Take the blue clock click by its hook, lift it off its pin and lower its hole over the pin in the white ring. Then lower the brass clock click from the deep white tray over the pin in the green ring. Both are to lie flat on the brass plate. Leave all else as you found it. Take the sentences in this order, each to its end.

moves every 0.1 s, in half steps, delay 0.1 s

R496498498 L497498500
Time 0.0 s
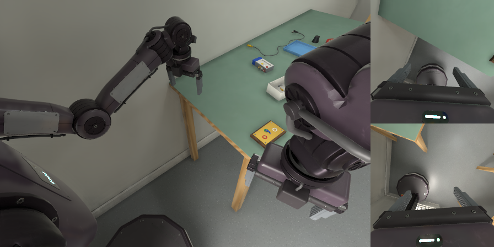C550 R532595282500600500585500447110e530502211 L484613391500600500585500447110e419584334

B499499502
R499498498 B498496506
B496492512
L497498497 B494488519
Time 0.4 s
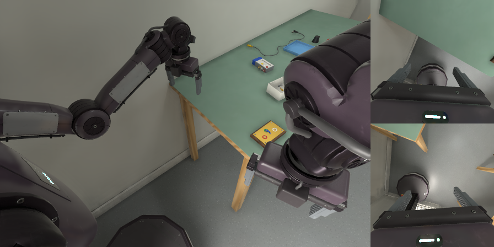C550 R532595283500600500585500448110e531502212 L482613391500600500585500448110e419584334

B493484526
B491481532
B489477537
B488474542
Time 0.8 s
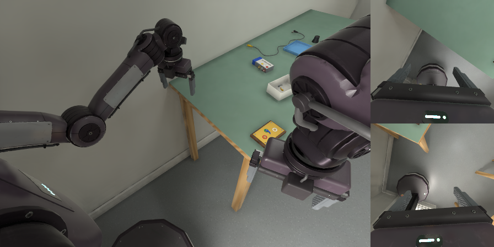C550 R534595286500600500589500455110e538502214 L475613389500600500589500455110e417584328

B487470548
B485467553
B483464558
B483461562
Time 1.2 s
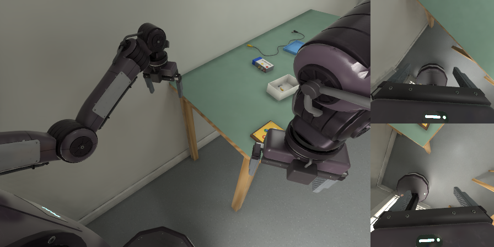C550 R537595292500600500595500469110e550502221 L463613385500600500595500469110e414584316

B482458567
B481456571
B480454574
B480452576
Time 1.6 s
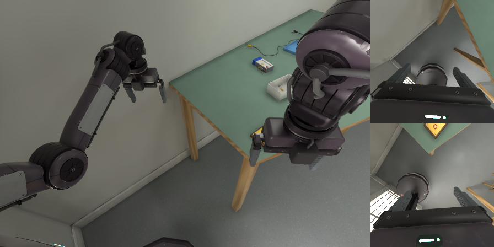C550 R539595300500600500599500490110e566502234 L447613377500600500599500490110e414584299

B479450578
B479449581
B478448583
B478448583
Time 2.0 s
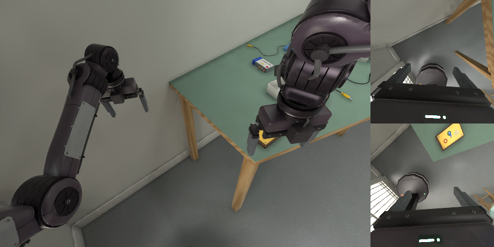C550 R539595311500600500599500514110e581502253 L431613363500600500599500514110e418584280

B478448584
B478447584
B478447584
B479448583
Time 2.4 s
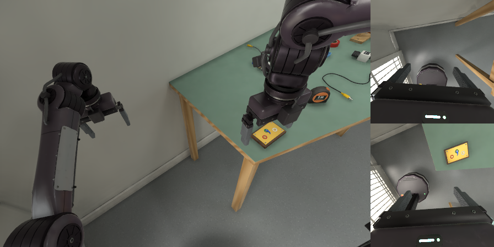C550 R536595321500600500592500539110e591502277 L419613344500600500592500539110e427584261

B479449582
B479450580
B479451577
B480453574
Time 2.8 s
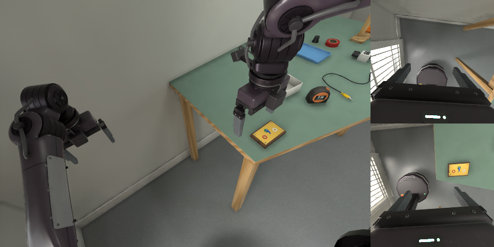C550 R530595331500600500580500560110e595502301 L411613324500600500580500561110e440584245

B481456571
B482458568
B482460564
B483463559
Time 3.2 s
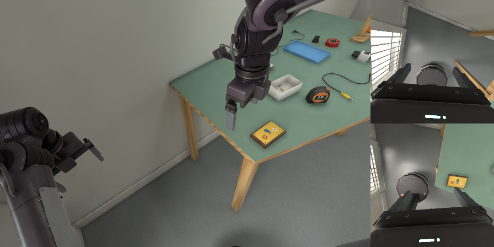C550 R524595338500600500565500576110e594502323 L409613305500600500565500576110e454584234

R502498496 B485466554
B486469549
B487473545
B489476539
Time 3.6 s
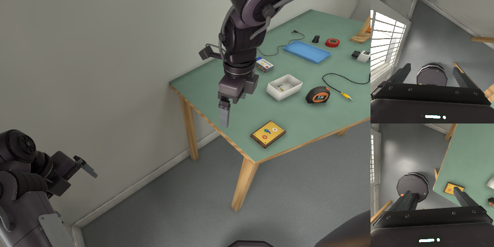C550 R519595342500600500552500586110e590502340 L411613292500600500552500586110e467584228

B491480533
B492484527
B494487521
B496491515
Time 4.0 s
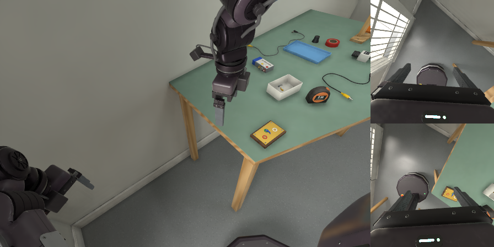C550 R515595344500600500543500590110e585502349 L412613283500600500543500590110e475584225

B497495508
hold
hold
hold
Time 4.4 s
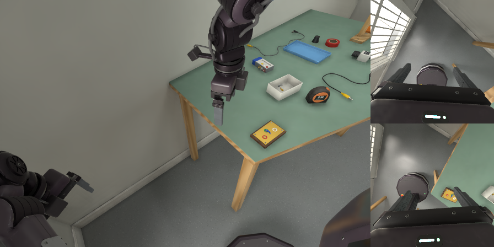C550 R514595344500600500541500591110e584502352 L413613282500600500541500591110e478584225

hold
hold
hold
hold
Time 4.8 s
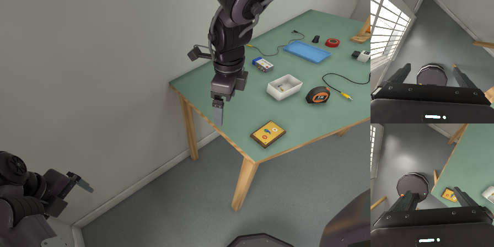C550 R514595344500600500541500591110e584502352 L413613282500600500541500591110e478584225

hold
R510504499500486500460
R520514501500470500460
R531522502500452500460
R538528504500438500460
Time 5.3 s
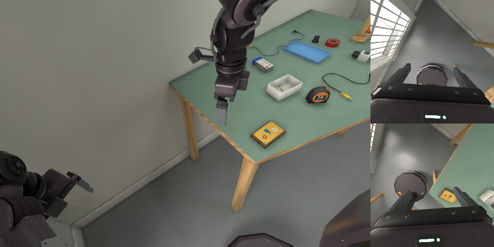C550 R516597345500600500531500595105e586503352 L413613282500600500541500591110e478584225

R542530506501432502460e525500489
R544530504501432502460e521488484
R544530504502432499460e515482484
R542532506502432499460e511480485
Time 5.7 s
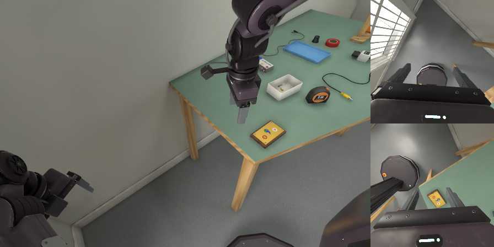C550 R525604347500600500482500598070e592503350 L413613282500600500541500591110e478584225

R542532506500430500460
R542530506500430500474
R542530506501432502500
R544530504501432502500
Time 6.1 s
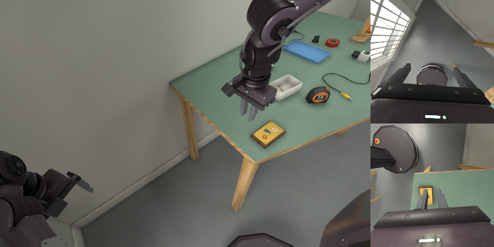C550 R533611348500600500435501576017e595499346 L413613282500600500541500591110e478584225

R544530504500430500500
R542532506502430499500
R541532507502430499500
R542532506500430500500
